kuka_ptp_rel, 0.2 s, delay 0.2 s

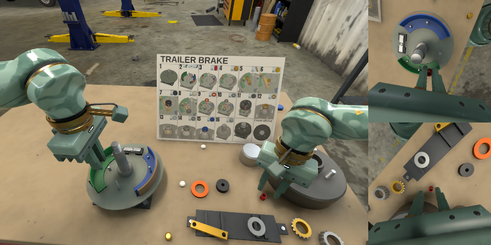R joints 112 72 -114 133 -114 90 -102, 345 -276 875, -13 12 -98, 72 69 -1, 29. L joints 115 36 -101 112 -111 100 -64, 458 131 960, 0 -1 -100, -96 29 0, 12. Torso joints 257. Base. Head -12 42. Camera 183 -17 1298, 73 -15 -67, -21 -98 0

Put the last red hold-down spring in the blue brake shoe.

R: PTP_REL {A1 -0.01, A2 -0.05, A3 0.01, A4 -0.02, A5 0.01, A6 0.00, A7 0.03}
L: PTP_REL {A1 -1.37, A2 0.02, A3 -0.62, A4 -0.90, A5 -0.72, A6 -1.32, A7 -0.24}
L: GRIP(8.9)
